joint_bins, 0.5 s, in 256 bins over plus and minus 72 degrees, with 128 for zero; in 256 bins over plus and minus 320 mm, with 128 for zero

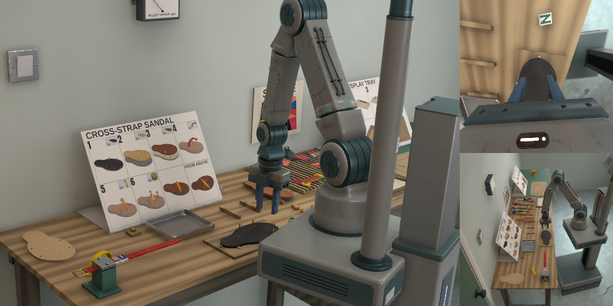R joints 25 29 0 140 2 11 -115, 350 -138 79, 1 0 -100, -100 3 -1, 41. Torso joints 553. Base. Camera -522 1420 837, 51 -80 -32, -83 -55 4

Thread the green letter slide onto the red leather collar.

157 138 129 117 127 129 97 94 128 128 128 128
